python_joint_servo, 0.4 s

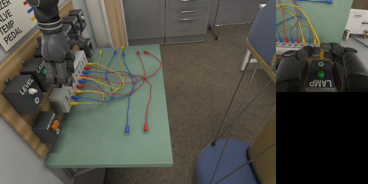R joints 111 11 -113 91 -69 13 78, 828 64 1051, 12 1 -99, -2 100 1, 2, tips 0 -15 158, 15 4 160, -15 15 161. Torso joints 730. Base. Camera 534 523 1410, 10 -73 -67, -99 -4 -9
arm.servo_j([1.935, 0.200, -1.968, 1.585, -1.210, 0.228, 1.366])
arm.gripper.move(0.002)
arm.move_thumb(0.000, -0.015, 0.158)
arm.move_index(0.015, 0.004, 0.160)
arm.move_middle(-0.015, 0.015, 0.161)
torso.move(0.730)
base.move(0.000, 0.000, 0.000)

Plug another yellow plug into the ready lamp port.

arm.servo_j([1.928, 0.192, -1.966, 1.561, -1.220, 0.229, 1.402])
arm.gripper.move(0.000)
arm.move_thumb(0.000, -0.002, 0.151)
arm.move_index(0.015, -0.006, 0.154)
arm.move_middle(-0.015, 0.001, 0.154)
